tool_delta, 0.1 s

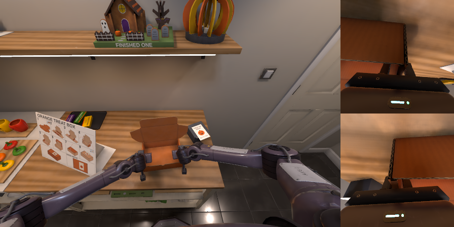R 66 764 397, -1 85 53, -99 7 -14, 24. L -165 757 367, -8 82 57, -99 0 -13, 32. Base. Head -7 46. Camera 787, 0 72 70, 100 0 0

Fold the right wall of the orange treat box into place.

R495501506502494501500 L498500501500500500500 B500500500
